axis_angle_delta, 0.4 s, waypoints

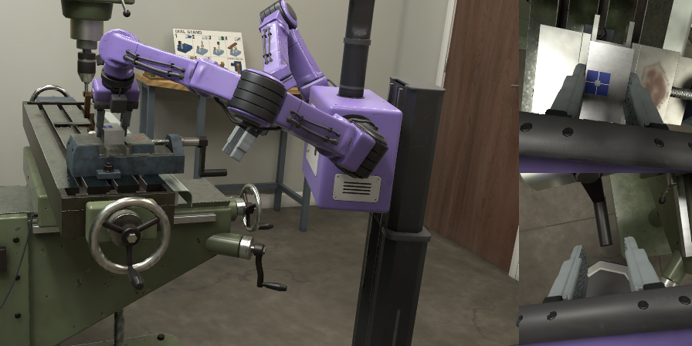R 329 5 985, 48 18 -86, 35 -94 0, 45. L 612 112 1045, 15 -40 -91, -93 -36 0, 46. Base. Camera 374 1550 1364, -7 -96 -27, -100 5 8

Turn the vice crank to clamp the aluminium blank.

right position: 2.2 1.0 -4.1; rotation: 0.06 -0.19 0.98 0.2
left position: -0.1 0.0 0.0; gripper: 6.4
base: 0.0 0.0 0.0
